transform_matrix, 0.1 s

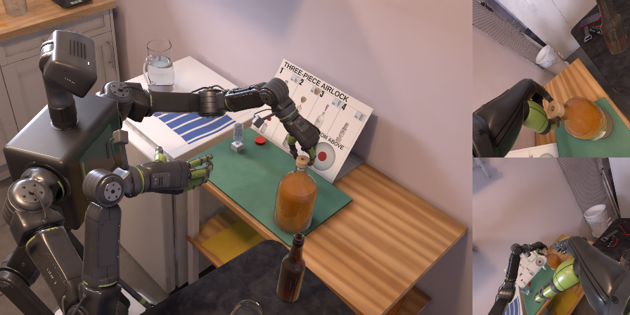R 366 -59 495, -7 95 -32, 100 7 -1, 96, tips 15 -12 123, 21 106 124, 4 106 125, -13 107 122, -28 104 102. L 608 283 276, 14 12 -98, -91 41 -8, 20, tips 16 -22 124, 15 -70 125, 6 -45 64, -10 -42 57, -22 -41 52. Base. Camera 695 -886 1266, -18 73 -66, 96 29 5
right matrix: -0.013 0.998 -0.068 0.366 0.316 0.069 0.946 -0.059 0.949 -0.010 -0.317 0.495; gripper: 0.096; thumb: 0.015 -0.012 0.123; index: 0.021 0.106 0.124; middle: 0.004 0.106 0.125; ring: -0.013 0.107 0.122; little: -0.028 0.104 0.102
left matrix: -0.393 -0.909 0.140 0.608 -0.905 0.409 0.117 0.283 -0.163 -0.081 -0.983 0.276; gripper: 0.020; thumb: 0.016 -0.022 0.124; index: 0.015 -0.070 0.125; middle: 0.006 -0.045 0.064; ring: -0.010 -0.042 0.057; little: -0.022 -0.041 0.052
base: 0.000 0.000 0.000

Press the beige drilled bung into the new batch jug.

right matrix: -0.014 0.998 -0.068 0.366 0.316 0.069 0.946 -0.059 0.949 -0.009 -0.317 0.495
left matrix: -0.391 -0.909 0.142 0.607 -0.906 0.408 0.117 0.283 -0.164 -0.083 -0.983 0.279; gripper: 0.005; thumb: 0.016 -0.025 0.124; index: 0.015 -0.067 0.125; middle: 0.006 -0.044 0.068; ring: -0.010 -0.041 0.061; little: -0.021 -0.041 0.054
